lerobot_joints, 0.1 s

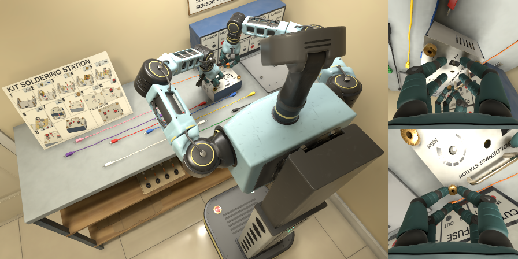R joints 85 29 -90 67 88 -81 -24, 592 -168 88, 7 7 -100, 47 88 9, 12, tips 18 -14 130, 19 13 131, -19 4 131, -19 -7 130. L joints 107 10 -123 83 -69 43 94, 525 -49 92, 18 -32 -93, 87 49 0, 22, tips 19 19 131, 19 -19 131, -19 -19 131, -19 19 131. Torso joints 664. Base. Camera -211 353 963, 51 -20 -84, -43 -90 -5
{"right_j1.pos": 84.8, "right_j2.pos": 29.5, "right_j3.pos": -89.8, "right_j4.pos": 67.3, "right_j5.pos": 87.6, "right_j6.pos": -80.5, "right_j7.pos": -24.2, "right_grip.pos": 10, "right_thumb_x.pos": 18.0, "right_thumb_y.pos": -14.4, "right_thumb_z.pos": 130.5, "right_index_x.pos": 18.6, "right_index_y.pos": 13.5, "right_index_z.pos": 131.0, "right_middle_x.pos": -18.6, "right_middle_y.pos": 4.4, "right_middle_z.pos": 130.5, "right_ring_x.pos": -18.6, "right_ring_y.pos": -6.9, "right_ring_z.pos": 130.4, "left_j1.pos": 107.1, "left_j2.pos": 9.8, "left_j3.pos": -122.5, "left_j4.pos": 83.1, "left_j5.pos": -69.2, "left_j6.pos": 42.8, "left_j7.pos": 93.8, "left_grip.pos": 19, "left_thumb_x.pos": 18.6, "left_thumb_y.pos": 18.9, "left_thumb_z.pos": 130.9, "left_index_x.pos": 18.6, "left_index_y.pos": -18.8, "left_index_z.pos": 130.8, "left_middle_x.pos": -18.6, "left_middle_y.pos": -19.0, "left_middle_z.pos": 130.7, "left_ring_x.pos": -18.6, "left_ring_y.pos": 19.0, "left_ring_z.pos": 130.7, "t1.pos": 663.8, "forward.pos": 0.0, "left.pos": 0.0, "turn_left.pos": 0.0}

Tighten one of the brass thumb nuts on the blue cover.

{"right_j1.pos": 85.2, "right_j2.pos": 28.6, "right_j3.pos": -90.7, "right_j4.pos": 65.7, "right_j5.pos": 88.1, "right_j6.pos": -83.5, "right_j7.pos": 12.2, "right_grip.pos": 0, "right_thumb_x.pos": 18.2, "right_thumb_y.pos": -7.5, "right_thumb_z.pos": 127.8, "right_index_x.pos": 18.6, "right_index_y.pos": -0.5, "right_index_z.pos": 125.3, "right_middle_x.pos": -18.6, "right_middle_y.pos": -7.6, "right_middle_z.pos": 124.3, "right_ring_x.pos": -18.6, "right_ring_y.pos": 4.1, "right_ring_z.pos": 125.0, "left_j1.pos": 105.4, "left_j2.pos": 9.6, "left_j3.pos": -123.2, "left_j4.pos": 82.2, "left_j5.pos": -69.8, "left_j6.pos": 41.4, "left_j7.pos": 93.2, "left_grip.pos": 41, "left_thumb_x.pos": 19.6, "left_thumb_y.pos": 31.9, "left_thumb_z.pos": 133.9, "left_index_x.pos": 18.6, "left_index_y.pos": -30.8, "left_index_z.pos": 134.8, "left_middle_x.pos": -18.6, "left_middle_y.pos": -19.2, "left_middle_z.pos": 130.7, "left_ring_x.pos": -18.6, "left_ring_y.pos": 19.3, "left_ring_z.pos": 130.7, "t1.pos": 663.5, "forward.pos": 0.0, "left.pos": 0.1, "turn_left.pos": 0.0}
